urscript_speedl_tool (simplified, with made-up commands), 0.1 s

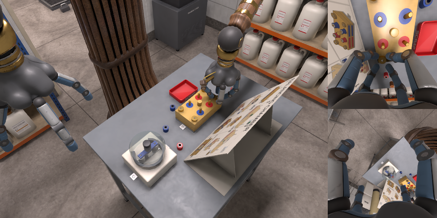R -309 444 339, 0 100 0, 72 0 69, 195, tips 0 -110 179, 109 0 179, 0 109 179, -109 0 179. L 203 729 658, 0 100 0, -99 0 13, 35, tips 0 27 178, 27 0 179, -1 -27 178, -28 0 179. Base. Camera 816, -4 78 63, 100 5 0

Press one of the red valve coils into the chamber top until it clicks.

right: speedl(in_tool([0.000, 0.000, 0.000, 0.00, 0.00, 0.00]), a=5)
right: rq_move(0)
right: set_thumb([0.000, 0.000, 0.000])
right: set_index([0.000, 0.000, 0.000])
right: set_middle([0.000, 0.000, 0.000])
right: set_ring([0.000, 0.000, 0.000])
left: speedl(in_tool([-0.036, -0.033, -0.110, 0.00, 0.00, 0.00]), a=5)
left: rq_move(209)
left: set_thumb([0.000, 0.000, 0.000])
left: set_index([0.000, 0.000, 0.000])
left: set_middle([0.000, 0.000, 0.000])
left: set_ring([0.000, 0.000, 0.000])
set_base([0.000, 0.000, 0.00])
